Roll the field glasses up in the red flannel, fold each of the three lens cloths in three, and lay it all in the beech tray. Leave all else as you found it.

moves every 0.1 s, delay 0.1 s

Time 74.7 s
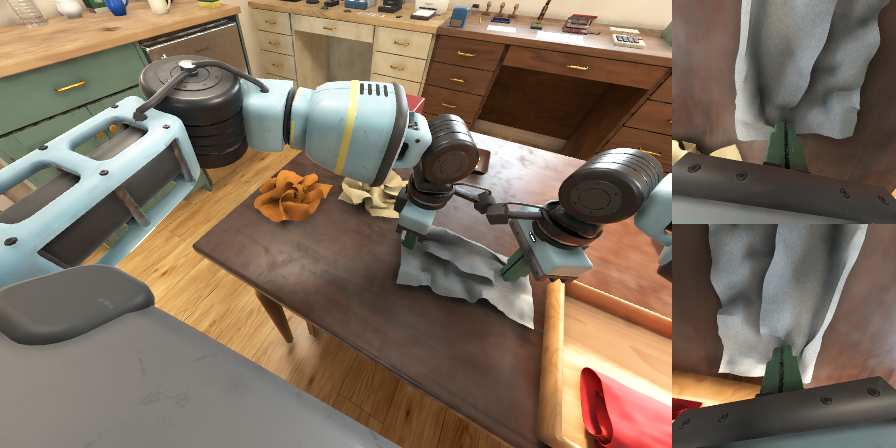C550 R580602308500600500509500600002e617535243 L537602327500600500448500414002e461534326 E525550

R503504505 L501504502
R503504505500500500511 L500504501500500500511
R501503501 L499503498
R499501496500500500518 L497502496500500500517
R499500493 L497501494
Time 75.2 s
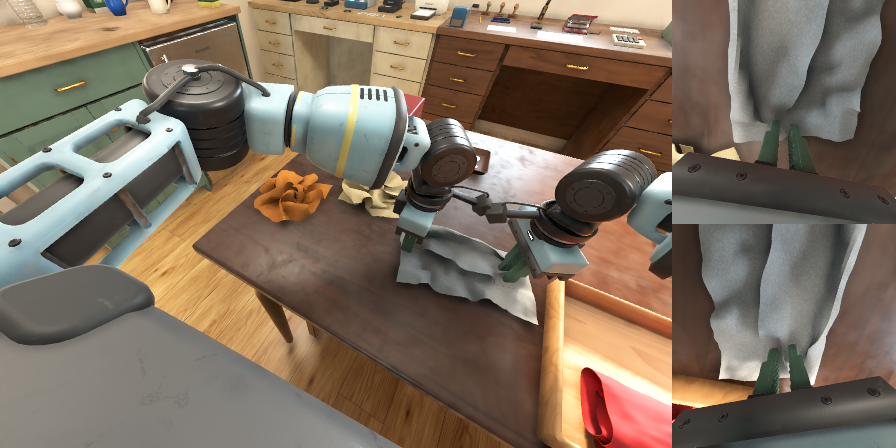C550 R581604310500600500509500600019e616536243 L537603327500600500448500414019e461535326 E525550

R500500493500500500510 L497501494500500500509
R500500493 L497501495
R499500494500500500509 L498501497
R499500495 L499500498
R500500496 L499499500
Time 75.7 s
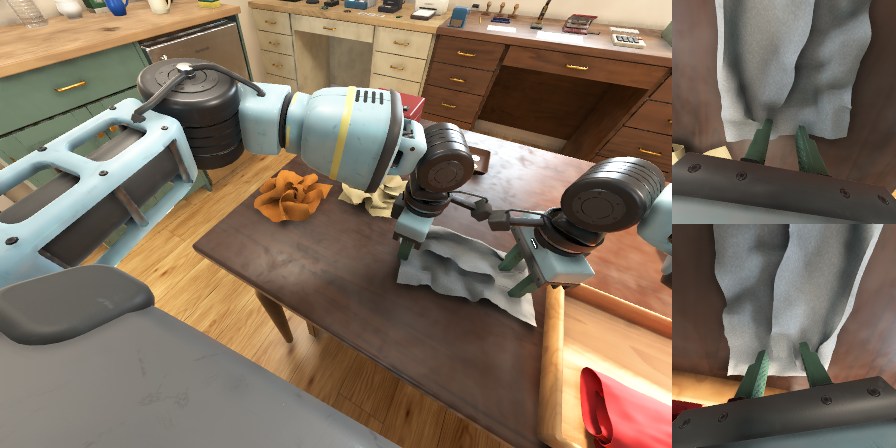C550 R581604306500600500509500600041e618536241 L536603324501600500448500414032e460535326 E525550

hold
hold
hold
R499496500500504501497 L501498499500498500500
R499492500500508501494 L502497499500496500500
R500492499500510500500 L502496499500494500500
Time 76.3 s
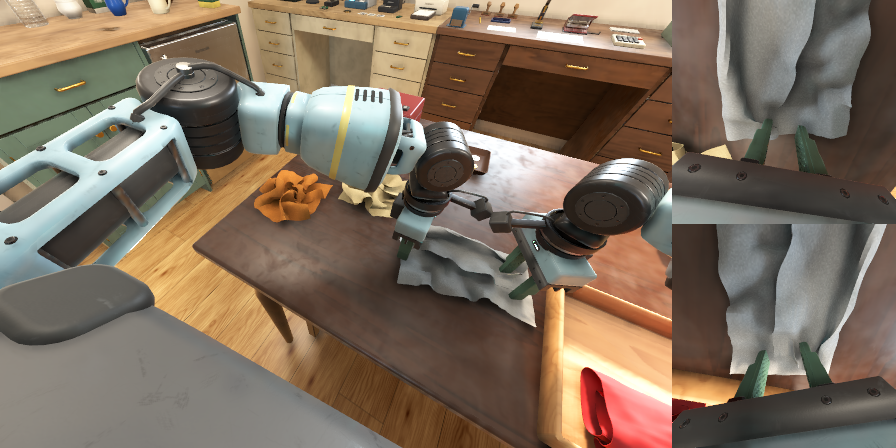C550 R581603306500600500511500599038e619536240 L536603324500600500449500414031e460535326 E525550

R500496499500512500500 L502497499500494500500
R500499499500513500500 L502499499500494500500
R500502499499513500494 L502501500500495500500
R499504499499511500500e499497501 L501503500
R499506500500509500500e500499500 L500505500
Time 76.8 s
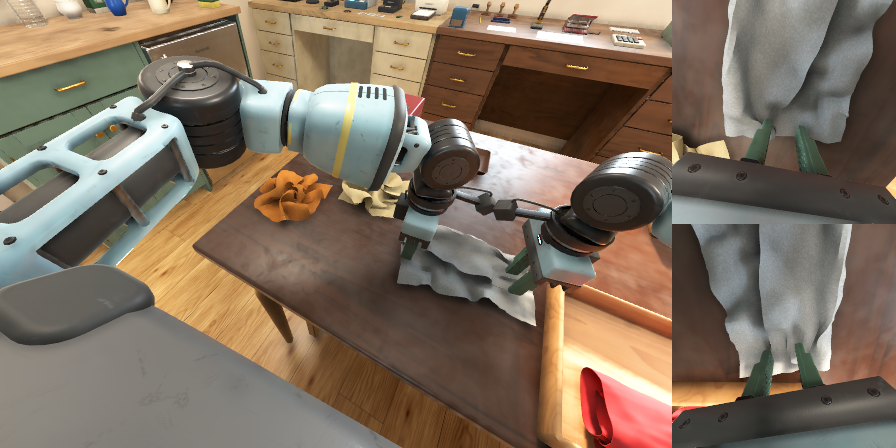C550 R581602305500600499535501594029e619535240 L537602324501600500459500409031e461535326 E525550

R500507500 L500506500e501501500
R500508499500502500500 L500506500e501500500
R500505500 L500504500500500501497
hold
hold
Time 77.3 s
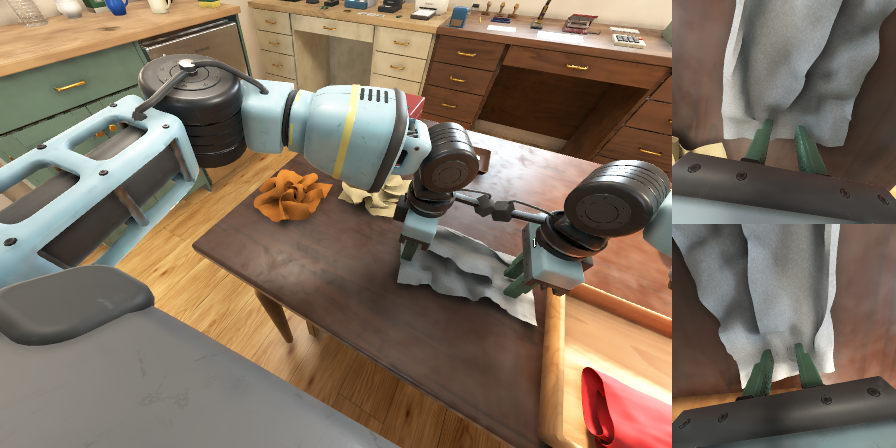C550 R581604305500600500541500591029e619535240 L537603324500600500459500409028e461534326 E525550

L499504499
hold
hold
R501503501500500500494 L500504501499500500495
R501503502500500500490 L501504502499500500490
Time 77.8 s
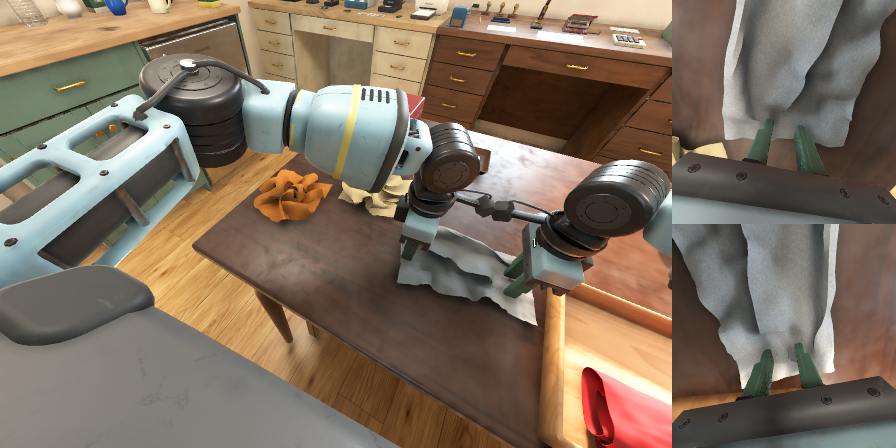C550 R580604305500600500541500591029e619535240 L537603324500600501459501409029e461534326 E525550

R502503503500500500490 L501504502
R502503503499500500490 L501504502499500500493
R502503504 L501504503
R502503504500499500497 L501504503500500501496
R502503504 L501504504
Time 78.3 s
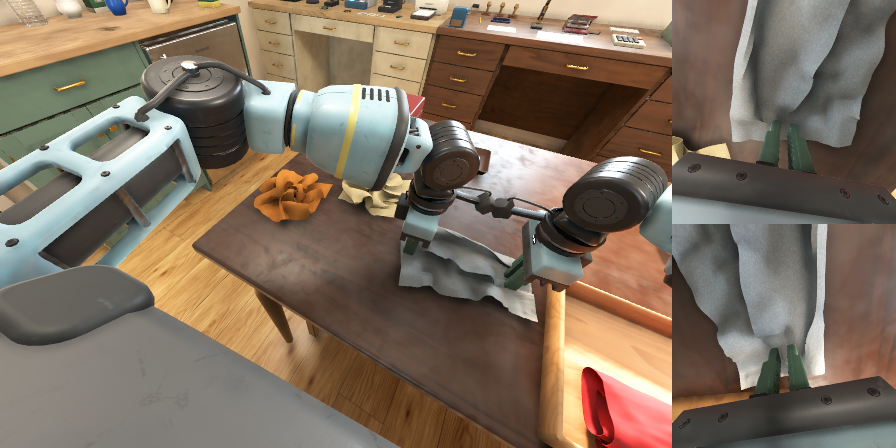C550 R581604307500600500541500591007e618536241 L538603325501600500459501409006e462534326 E525550

R501503503500500500495 L501504503499500500495
R501503503 L501504504
R501503503 L501504504
hold
hold
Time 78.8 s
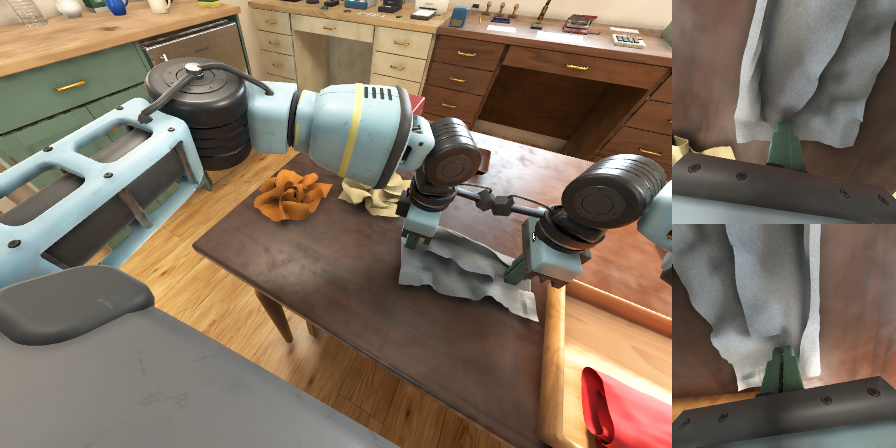C550 R582604308500600500541500591002e618536242 L539603327500600500459500409000e462535326 E525550

R501503501
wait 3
R500500499 L499501499
R499498496500500500520 L498499497501500500522
R499498494501500500500 L498498494
R498498493501500500540 L498498493501500499537
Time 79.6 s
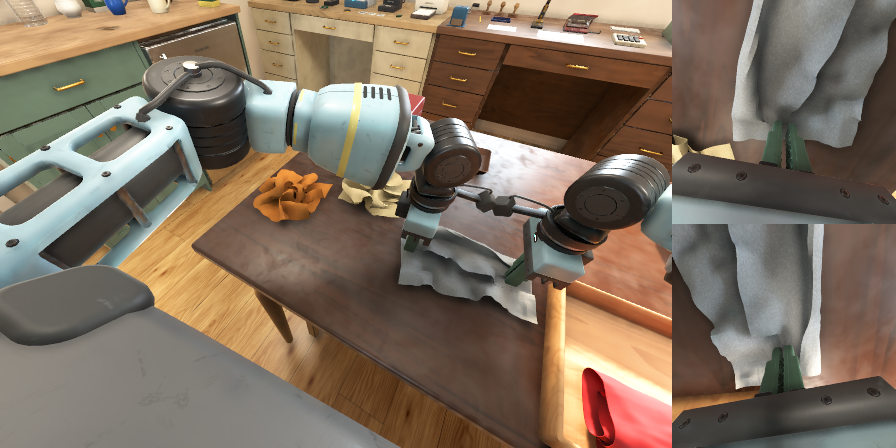C550 R581603306500600501541499591017e618535240 L538602325500600501459501409021e462534325 E525550

R498499494501500500527 L498498494501500499500
R499500495 L499499496
R500502497 L500502497
R500503499 L500504499
R500504500 L500505500
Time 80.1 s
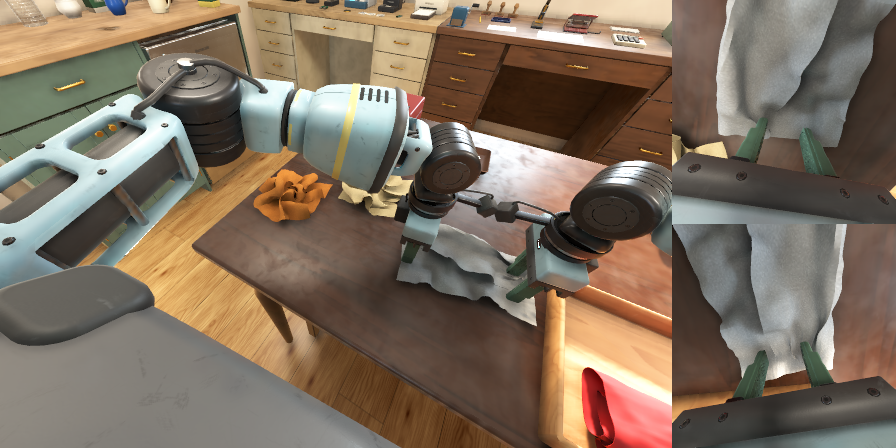C550 R581603304500600502541498591044e620535239 L537602323501600502459502409044e461534326 E525550

R500504500 L500504500
R500504500 L500505500
R500505500
hold
L500506500
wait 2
L500502500
L500498501
L501498504
